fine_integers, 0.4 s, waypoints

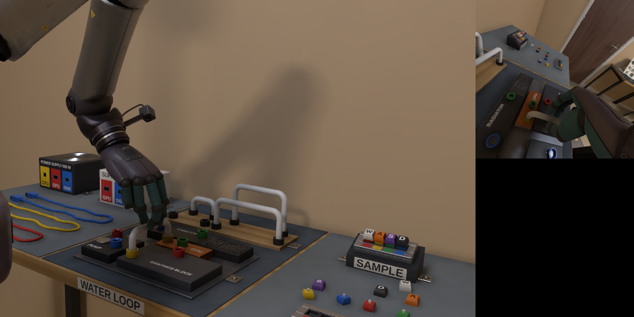R 421 124 79, 13 -4 -99, 9 -99 5, 16, tips 15 31 124, 24 62 126, 6 63 126, -9 40 66, -21 39 60. Camera 20 -558 328, 65 74 -17, 75 -66 4
42128,12446,7927,30903,1456,1990,1625,1518,3126,12447,2393,6242,12584,587,6258,12569,-947,4018,6564,-2090,3873,5954

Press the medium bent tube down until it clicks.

42200,12777,8432,28182,3678,804,1650,1523,3102,12451,2391,6248,12583,585,6263,12566,-951,4024,6563,-2068,3865,5959
